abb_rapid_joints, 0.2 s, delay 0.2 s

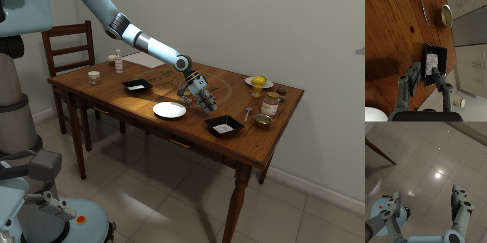R joints 31 9 83 24 -89 147, 616 -249 220, 40 26 -88, 57 -82 2, 104. L joints -4 43 73 57 -31 50, 474 565 65, 68 4 -73, 69 -36 63, 28. Torso joints 548. Camera 842 -345 559, -42 75 -50, 85 52 7
T_ROB_R: MoveAbsJ [31.0,9.4,82.8,24.4,-88.9,146.6], vmax, fine, tool0;
T_ROB_R: g_MoveTo 104.0;
T_ROB_L: MoveAbsJ [-4.1,42.6,72.8,57.3,-30.6,49.6], vmax, fine, tool0;
T_ROB_L: g_MoveTo 28.1;
Set_torso [548.3];

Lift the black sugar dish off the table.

T_ROB_L: MoveAbsJ [3.0,36.9,63.3,56.7,-29.5,42.3], vmax, fine, tool0;
